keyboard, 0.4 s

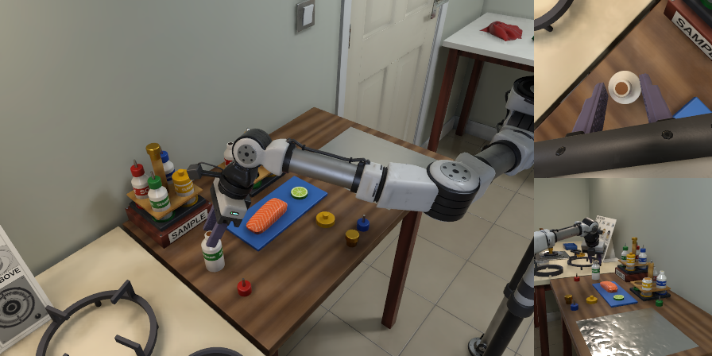R -154 635 626, -46 88 -13, -24 1 97, 39. Base. Camera 735, -3 62 79, 100 5 0

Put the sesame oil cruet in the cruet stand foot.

> x25
